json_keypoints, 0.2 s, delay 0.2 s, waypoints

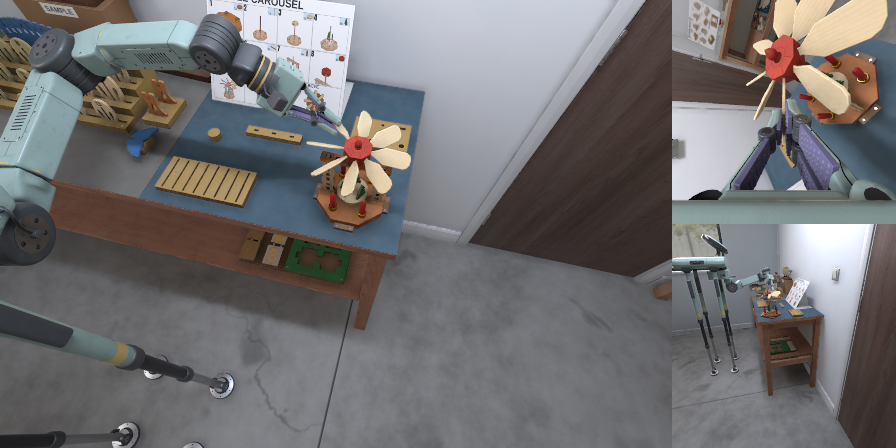R 602 -493 1054, 11 -79 -60, -44 51 -74, 2. Base. Camera 89 -627 1541, 50 12 -86, 24 -97 0
{"arm": {"points": [588.9, -398.5, 1126.1, 606.7, -499.0, 1062.0, 596.7, -487.7, 1045.4]}, "base": [0.0, 0.0, 0.000]}

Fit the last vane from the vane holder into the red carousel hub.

{"arm": {"points": [565.0, -404.8, 1135.6, 598.5, -497.7, 1066.7, 589.7, -487.6, 1051.8]}, "base": [0.2, -0.4, 0.000]}
